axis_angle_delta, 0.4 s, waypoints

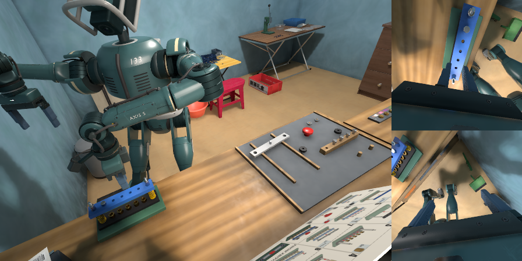R 329 -255 310, 0 0 -100, 0 -100 0, 110. L 465 48 167, 1 -1 -100, -86 -51 0, 27. Base. Camera 826 359 623, -79 -13 -60, -7 99 -13

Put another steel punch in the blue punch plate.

right position: 0.0 0.0 0.0; rotation: -1.00 0.09 -0.03 0.1
left position: -7.6 14.5 0.2; rotation: 0.39 0.92 -0.09 0.4
base: 0.0 0.0 0.0
